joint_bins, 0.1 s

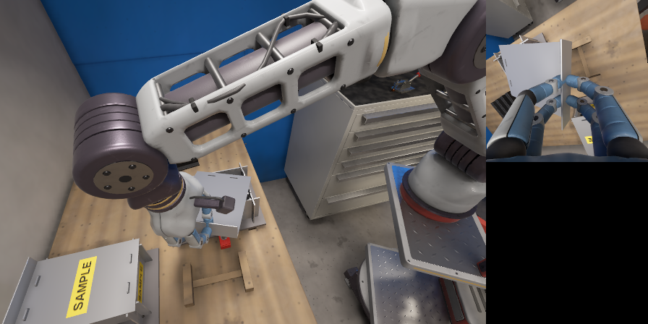R joints -36 44 64 -9 83 -62, 820 349 217, -6 -23 -97, -17 96 -22, 0, tips 18 -9 147, 18 5 146, -18 5 145, -18 -8 148. Torso joints 432. Base. Camera 676 532 606, 20 -67 -71, -96 -29 0

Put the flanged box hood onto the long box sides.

134 136 113 131 138 147 0 128 128 128 128 128 128 128 128 128 128 128 128 128 128 128 128
